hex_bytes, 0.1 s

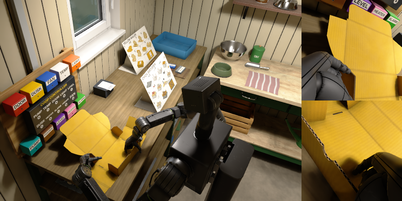R -33 1184 938, 26 94 -24, -95 29 11, 54, tips 16 -7 102, 13 82 105, 5 37 62, -9 34 55, -18 33 50. L -240 1109 837, 55 39 74, 83 -31 -46, 54, tips 13 6 104, 12 -85 105, 5 -37 63, -9 -34 56, -18 -33 50. Base. Camera 1210, 4 64 77, 100 -6 0

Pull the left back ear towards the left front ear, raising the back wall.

80080080080080080060B8008008008008008008008008008008008008008008007EF78C84E8278D782D537800800800800800800800800800800800800800800800800800800
